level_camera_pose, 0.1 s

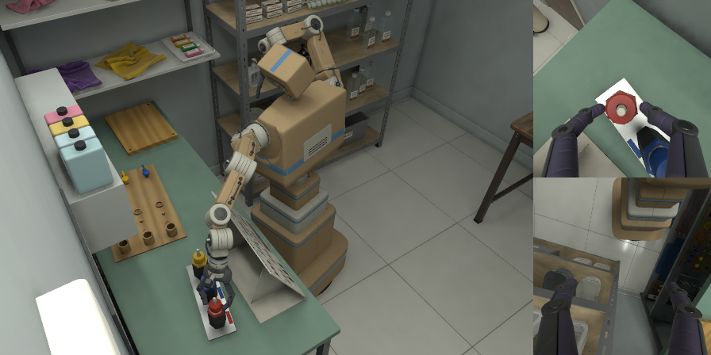R 0 1162 1891, 0 100 0, -68 0 -73, 126, tips 0 -74 146, 0 74 147. L -174 1280 780, -11 91 -39, -97 -1 25, 50, tips 0 34 146, 0 -33 147. Base. Camera 1400, 0 68 73, 100 1 0
R500791723500600500432500427126t500500500i500500500 L456820445489591461403499525050t500500500i500500500 B500500500

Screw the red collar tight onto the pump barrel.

L456820445501592460400500497050
